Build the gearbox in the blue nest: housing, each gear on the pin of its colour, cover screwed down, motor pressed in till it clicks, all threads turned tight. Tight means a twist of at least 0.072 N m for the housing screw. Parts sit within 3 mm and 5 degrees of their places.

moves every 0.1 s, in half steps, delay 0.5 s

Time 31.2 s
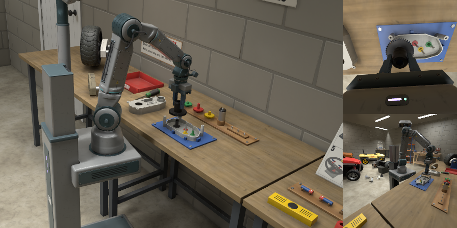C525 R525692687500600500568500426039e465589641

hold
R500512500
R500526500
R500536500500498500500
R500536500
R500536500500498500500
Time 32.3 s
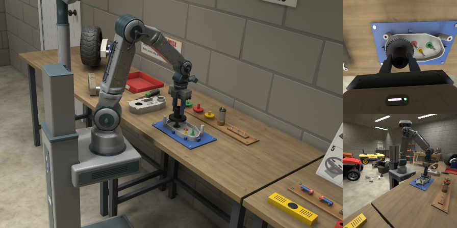C525 R525699685500600500569500428039e468590641

R500512500
hold
hold
R500500500500500500515
hold
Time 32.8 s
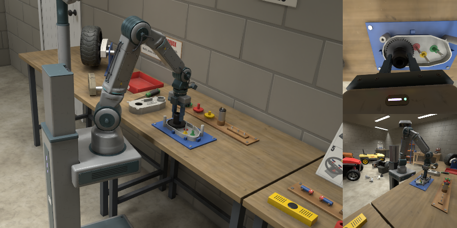C525 R525707685500600500569500428039e474591642

hold
hold
hold
hold
R500486500
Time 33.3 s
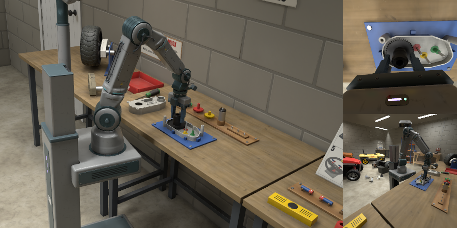C525 R525708685500600500569500428054e475592642

R500468500
R503438503
R506420509500500500476
R516424525
R525446541500502502500
R540478564
R552502580500504500500
R560520592500504500500e603540533
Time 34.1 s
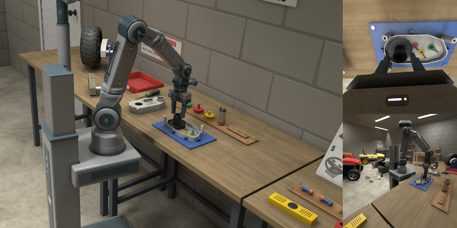C525 R526700686500600500569500428053e471590641

R561526596500504500500
R563528598500504500500
R561526598500504498500
R558526595500504498500
R554524586502504500500
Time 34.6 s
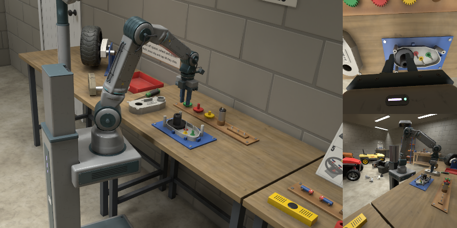C525 R535691700500600500568500427030e477592644

R541518566
R527510543502502500500
R513504519
hold
hold
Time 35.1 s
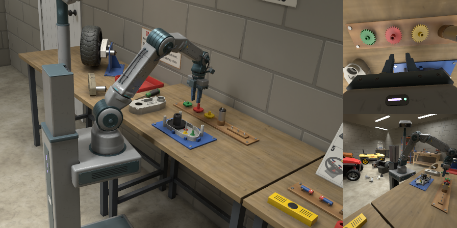C525 R550698724500600499565500424030e499606657

hold
hold
R498512500
R497526503
R497538503
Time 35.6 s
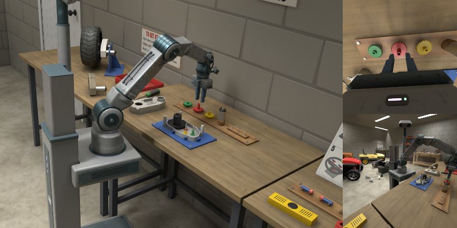C525 R555700732499600500564500423030e506613665

R498536500
R500522500
R500508500
hold
R500500498500500498470
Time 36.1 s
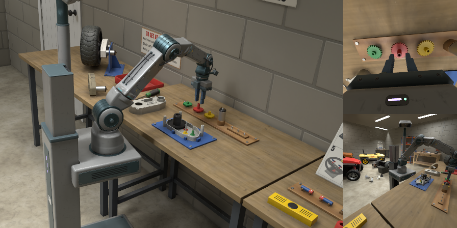C525 R554703732500600500564500423030e506614665

hold
R500498500500500500500
hold
hold
hold
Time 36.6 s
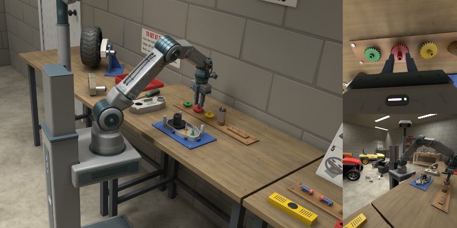C525 R554707732500600500564500423027e507615666

R500488500
R500472498
R497454488
R491448473
R483454448
R476464428e463454443
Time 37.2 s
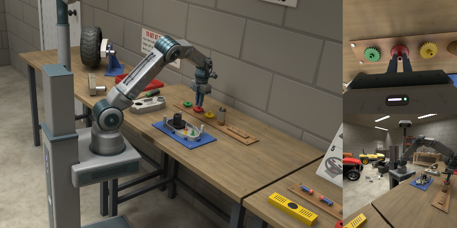C525 R554707732500600500564500423013e507615666

R470470411
R468472401
R467472397
R467472397
R467478397
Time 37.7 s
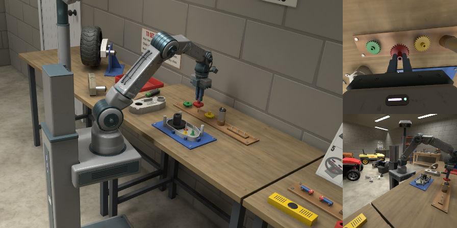C525 R552697727500600500564500423013e502609661

R467484397
R468492401
R472498410
R478504433
R486504458
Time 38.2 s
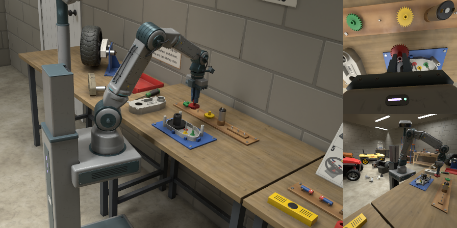C525 R545690703500600500564500423013e488597646

R493502481
R498500492500502500500
hold
hold
hold
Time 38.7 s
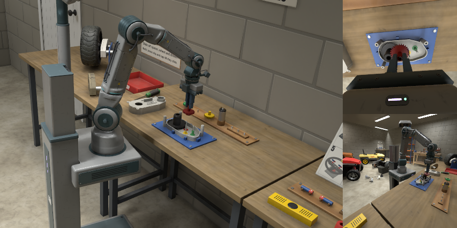C525 R537689680500600500564500423013e471590639

R500514500
R500526498
R500534498
R500532498
R500538500
R500546500
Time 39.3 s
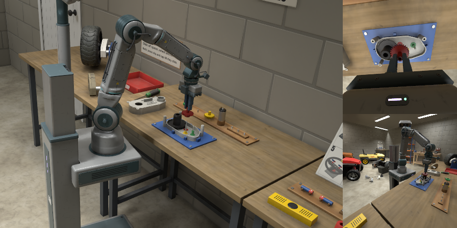C525 R536689677500600500564500423013e469590638

R500546500
R500540500
R500532500
R502524500
hold
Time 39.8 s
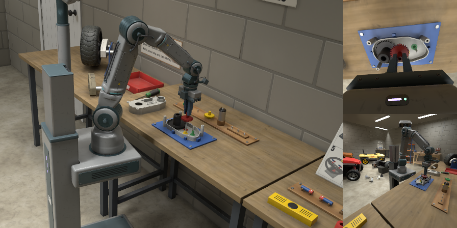C525 R536697677500600500564500423013e473591638

hold
hold
R502502500500500500513
hold
R500500500
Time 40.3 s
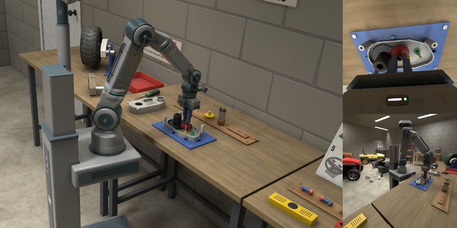C525 R536706677500600500564500423013e479593639

hold
hold
hold
R500488500
R500472500
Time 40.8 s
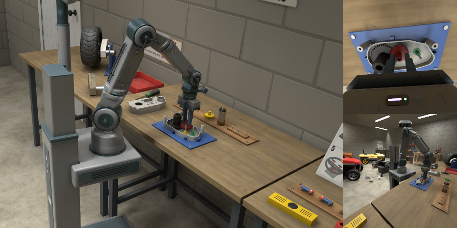C525 R537707677500600500564500423026e480593639

R503446503
R506430509500500500504
R517434520
R529454534
R546482553
R558504568e578528516
